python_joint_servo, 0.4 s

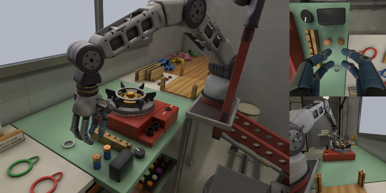R joints -68 51 64 0 65 -22, 560 662 108, 0 0 -100, -2 100 0, 24, tips 19 -22 147, 18 18 147, -18 17 147, -18 -18 147. Torso joints 367. Base. Camera 184 1004 486, 44 -79 -43, -86 -51 6
arm.servo_j([-1.195, 0.893, 1.114, -0.006, 1.137, -0.390])
arm.gripper.move(0.024)
arm.move_thumb(0.019, -0.022, 0.147)
arm.move_index(0.018, 0.018, 0.147)
arm.move_middle(-0.018, 0.017, 0.147)
arm.move_ring(-0.018, -0.018, 0.147)
torso.move(0.367)
base.move(0.000, 0.000, 0.000)

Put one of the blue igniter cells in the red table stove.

arm.servo_j([-1.200, 0.936, 1.097, -0.005, 1.102, -0.367])
arm.gripper.move(0.012)
arm.move_thumb(0.019, -0.016, 0.147)
arm.move_index(0.018, 0.016, 0.147)
arm.move_middle(-0.018, 0.017, 0.146)
arm.move_ring(-0.018, -0.016, 0.147)
